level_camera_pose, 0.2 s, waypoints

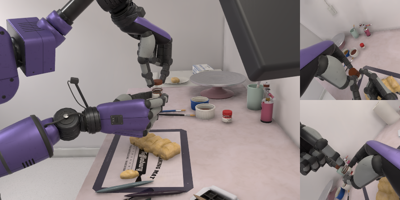R 3 328 998, 56 0 83, 83 0 -56, 16, tips 26 53 217, 26 112 218, 12 78 110, -17 75 98, -39 73 89. L 9 261 1003, 0 100 1, -72 1 -69, 18, tips 27 -50 218, 27 -110 220, 11 -79 109, -18 -75 98, -38 -73 89. Camera 506, -2 32 95, 100 6 0
R501582499556500583583500444016t500500500i500500500m500500500r500500500l500500500 L502565501500600501428501431018t500500500i500500500m500500500r500500500l500500500

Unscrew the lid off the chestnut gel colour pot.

R501582500556500583583500444001t503531490i504473491l501500500 L508562502499600502423500436003t501485497i502515496r499500500l501500500
